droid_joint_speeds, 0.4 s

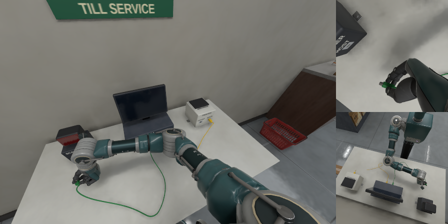R joints 59 1 -79 87 -118 76 -22, 432 273 89, -13 84 -52, 16 -50 -85, 5, tips 14 35 124, 24 54 125, 6 56 125, -10 43 56, -22 42 51. Torso joints 761. Base. Camera 131 -32 649, 68 -28 -68, -38 -92 0

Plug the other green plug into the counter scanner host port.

[-0.28, 0.08, 0.16, 0.00, -0.11, -0.42, 0.28, 1.00, 0.000, 0.000, 0.000, 0.000, 0.000, 0.000, 0.000, 0.000, 0.000, 0.000, 0.000, 0.000, 0.000, 0.000, 0.000, 0.000, 0.000, 0.000, 0.000]
